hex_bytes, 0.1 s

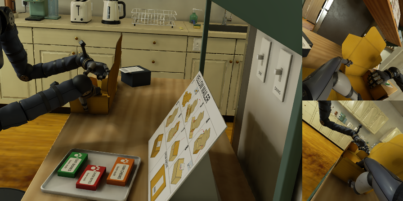R -228 534 1306, 1 94 35, 2 -35 94, 16, tips 15 35 122, 21 65 126, 4 66 125, -12 66 121, -27 66 109. L -222 470 1525, -2 23 -97, -99 10 5, 96, tips 14 17 121, 24 -106 124, 6 -107 125, -10 -41 66, -21 -39 59. Base. Camera 1425, 2 35 94, 100 -5 0

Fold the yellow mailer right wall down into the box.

800800800800800800FBB80E7F580D8008008008008008008008008008008008007D080181A8008008000007FB7F3802800800800800800800800800800800800800800800800
